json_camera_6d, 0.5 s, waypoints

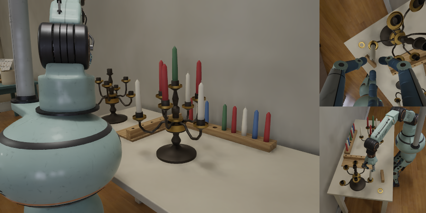R -411 -217 1299, 4 96 27, 96 4 -27, 33, tips 0 -24 146, 22 12 146, -22 12 147. Base. Camera 1172, -3 -96 -26
{"arm": {"position": [-0.411, -0.217, 1.299], "rotation": [0.272, -0.275, 0.922, 0.961, 0.038, -0.272], "gripper": 0.033, "thumb": [0.000, -0.024, 0.146], "index": [0.022, 0.012, 0.146], "middle": [-0.022, 0.012, 0.147]}, "base": [0.000, 0.000, 0.000]}

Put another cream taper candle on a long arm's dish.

{"arm": {"position": [-0.317, -0.250, 1.253], "rotation": [0.413, -0.260, 0.873, 0.910, 0.078, -0.408], "gripper": 0.033, "thumb": [0.000, -0.024, 0.146], "index": [0.022, 0.012, 0.146], "middle": [-0.022, 0.012, 0.146]}, "base": [0.000, 0.000, 0.000]}
